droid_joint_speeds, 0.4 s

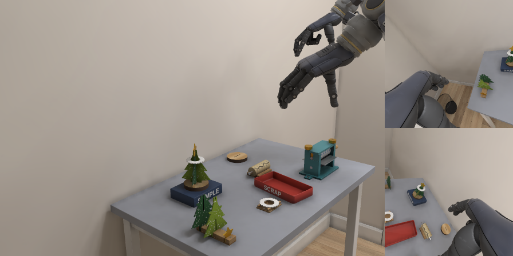R joints 37 77 -38 88 61 -98 13, 561 -203 448, 5 11 -99, 94 33 8, 96, tips 15 -12 123, 24 105 124, 6 106 125, -10 40 66, -22 39 60. L joints 67 92 -63 118 64 -98 77, 457 279 413, 15 -8 -99, -86 -51 -9, 96, tips 15 12 123, 21 -106 124, 4 -106 125, -13 -107 122, -28 -104 102. Torso joints 721. Base. Camera 231 1194 652, 48 -82 -31, -87 -49 -4

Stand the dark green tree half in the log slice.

[0.00, 0.00, 0.00, 0.01, 0.00, 0.00, 0.00, 0.00, 0.000, 0.000, 0.000, 0.000, 0.000, 0.000, 0.000, 0.000, 0.000, 0.000, 0.000, 0.000, 0.000, 0.000, 0.000, 0.00, 0.00, 0.01, 0.01, 0.00, 0.00, 0.00, 0.00, 0.000, 0.000, 0.000, 0.000, 0.000, 0.000, 0.000, 0.000, 0.000, 0.000, 0.000, 0.000, 0.000, 0.000, 0.000, 0.000, 0.155, 0.021, -0.057]
